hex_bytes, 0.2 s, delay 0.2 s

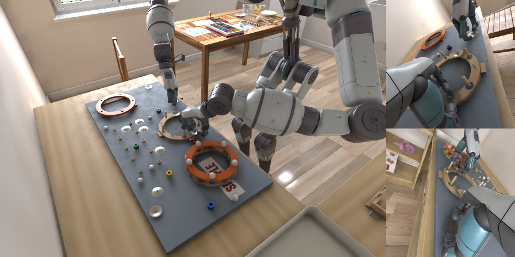R -109 655 989, 0 100 -2, 17 -2 -99, 17, tips 24 32 132, 26 85 134, 8 54 89. L -4 639 730, -2 100 1, 86 3 -50, 16, tips 24 -32 134, 26 -82 135, 8 -54 85. Base. Camera 1428, -1 64 76, 100 1 0

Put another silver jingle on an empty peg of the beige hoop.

8028007A1800800800E0E8008008008008008008008017F27E5800755800800800D137FF8338017F37C18018007FB821800800800
